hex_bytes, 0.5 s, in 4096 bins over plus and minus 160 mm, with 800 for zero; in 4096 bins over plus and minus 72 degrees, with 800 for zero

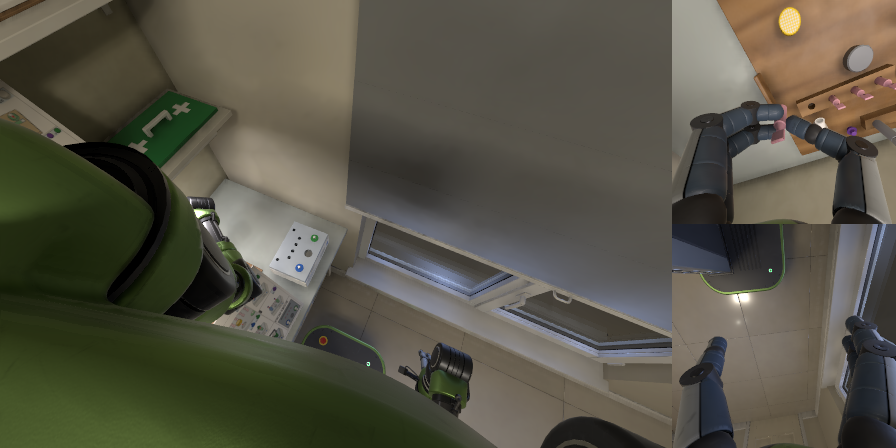R 251 922 -48, 5 99 10, 42 -11 90, 126, tips 0 -75 146, 12 74 147, -12 74 147. L -490 922 388, 0 100 0, -83 0 -56, 1, tips 0 10 129, 12 -9 131, -12 -9 131. Base. Head 25 62. Camera 1040, 0 88 47, 100 0 0

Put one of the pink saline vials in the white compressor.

7FC801802800800800000800800800800800800800800800ADE1E87297F97FB7D9FFF800800800800800800800800800800800800800800
